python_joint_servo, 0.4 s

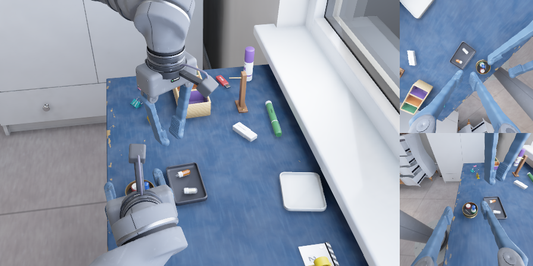R joints 40 44 -52 104 -96 71 -84, 466 -44 99, -7 84 -53, 99 13 8, 74. L joints 78 19 -78 88 -142 122 -36, 542 41 140, -2 0 -100, -88 -48 1, 16. Camera 488 -600 713, 13 73 -67, 98 -17 0
right.servo_j([0.696, 0.763, -0.908, 1.814, -1.668, 1.231, -1.469])
right.gripper.move(0.074)
left.servo_j([1.368, 0.335, -1.359, 1.543, -2.486, 2.127, -0.622])
left.gripper.move(0.016)

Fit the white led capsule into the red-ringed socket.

right.servo_j([0.544, 0.705, -0.859, 1.787, -1.653, 1.041, -1.349])
left.servo_j([1.273, 0.200, -1.384, 1.287, -2.526, 1.959, 0.168])
